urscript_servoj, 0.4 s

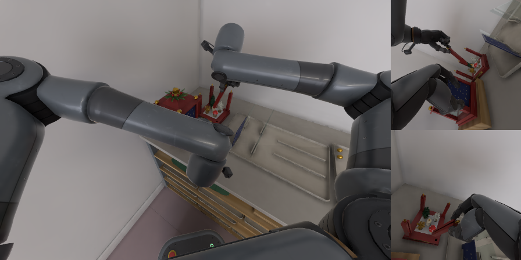R joints 81 72 -67 114 64 -100 121, 619 -236 234, 18 13 -98, 49 -87 -2, 5, tips 17 30 123, 25 59 125, 6 44 73, -13 40 65. L joints 103 30 -86 123 -149 97 -98, 457 -85 145, 61 21 -76, -74 48 -46, 17, tips 17 -23 124, 25 -69 125, 6 -44 75, -13 -40 67. Torso joints 542. Base. Camera 130 -14 517, 68 -13 -72, -18 -98 0
servoj([1.4189, 1.2532, -1.1683, 1.9883, 1.1147, -1.7411, 2.1138]) # right
rq_move(243) # right
set_thumb([0.017, 0.030, 0.123]) # right
set_index([0.025, 0.059, 0.125]) # right
set_middle([0.006, 0.044, 0.073]) # right
set_ring([-0.013, 0.040, 0.065]) # right
servoj([1.7951, 0.5275, -1.4968, 2.1418, -2.6047, 1.6871, -1.7141]) # left
rq_move(211) # left
set_thumb([0.017, -0.023, 0.124]) # left
set_index([0.025, -0.069, 0.125]) # left
set_middle([0.006, -0.044, 0.075]) # left
set_ring([-0.013, -0.040, 0.067]) # left
set_torso([0.542])
set_base([0.000, 0.000, 0.0000])

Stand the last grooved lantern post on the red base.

servoj([1.3943, 1.2506, -1.1727, 1.9982, 1.0963, -1.7195, 2.1350]) # right
rq_move(255) # right
set_thumb([0.017, 0.035, 0.122]) # right
set_index([0.024, 0.054, 0.123]) # right
set_middle([0.006, 0.044, 0.072]) # right
set_ring([-0.013, 0.040, 0.064]) # right
set_thumb([0.017, -0.023, 0.123]) # left
set_ring([-0.013, -0.040, 0.066]) # left
